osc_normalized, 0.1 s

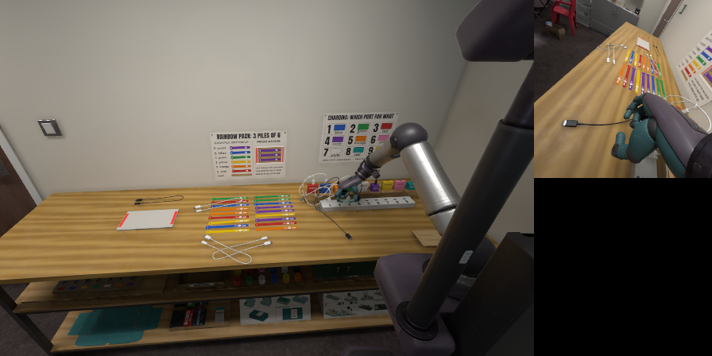R 558 151 111, -24 1 -97, 1 100 1, 15, tips 17 26 106, 17 68 108, 7 43 74, -10 40 66, -21 39 59. Base. Camera -392 493 823, 85 3 -52, 3 -100 0

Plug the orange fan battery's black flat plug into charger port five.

[-0.038, 0.004, -0.035, 0.002, 0.093, -0.010, 0.68, 0.000, 0.000, 0.000, 0.000, 0.000, 0.000, 0.000, 0.000, 0.000, 0.000, 0.000, 0.000, 0.000, 0.000, 0.000, 0.000, 0.000, 0.000]
